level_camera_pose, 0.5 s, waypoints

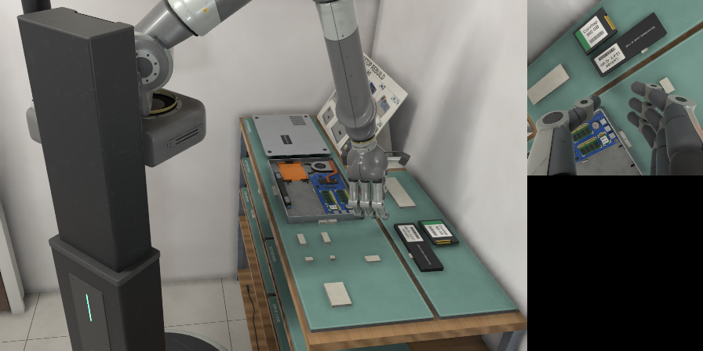R 327 730 1113, 32 95 4, -43 19 -88, 48, tips 0 -37 176, 30 35 178, 0 34 178, -30 35 178. Base. Camera 837, 2 51 86, 100 -5 0
R582683528532595504457519412048t500500500i500500500m500500500r500500500 B500500500

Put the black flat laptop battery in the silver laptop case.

R596685519533594502418529451048
